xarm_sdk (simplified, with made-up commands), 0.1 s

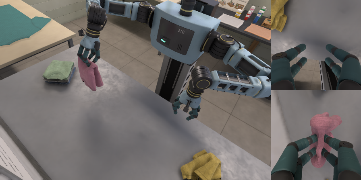R 521 -221 264, 36 -2 -93, -93 6 -36, 1, tips 19 0 126, 19 17 130, -19 15 130, -19 -3 130. L 372 259 166, 0 0 -100, 17 -99 0, 44, tips 18 30 131, 19 -30 131, -19 -30 131, -19 31 131. Base. Camera 888 328 787, -56 -38 -74, -64 77 9
right.set_servo_cartesian([521.0, -221.2, 263.9, -159.0, 0.1, -93.4])
right.set_gripper_position(7)
right.move_thumb(19.2, -0.5, 126.4)
right.move_index(18.6, 16.6, 130.4)
right.move_middle(-18.6, 14.8, 130.2)
right.move_ring(-18.6, -2.9, 129.6)
left.set_servo_cartesian([372.1, 258.8, 165.8, -179.8, -0.2, 9.9])
left.set_gripper_position(334)
left.move_thumb(18.3, 29.9, 130.8)
left.move_index(18.6, -30.1, 130.8)
left.move_middle(-18.6, -30.1, 130.8)
left.move_ring(-18.6, 30.8, 130.6)
base.move(0.0, 0.0, 0.0)

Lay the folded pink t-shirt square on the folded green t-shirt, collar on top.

right.set_servo_cartesian([529.6, -260.7, 263.7, -154.5, 0.0, -86.6])
right.set_gripper_position(0)
right.move_thumb(19.0, 29.2, 101.7)
right.move_index(18.6, -34.4, 80.8)
right.move_middle(-18.6, -35.2, 79.9)
right.move_ring(-18.6, 41.6, 75.8)
left.set_gripper_position(332)
left.move_index(18.6, -29.9, 130.9)
left.move_middle(-18.6, -29.7, 130.7)
left.move_ring(-18.6, 31.2, 130.7)
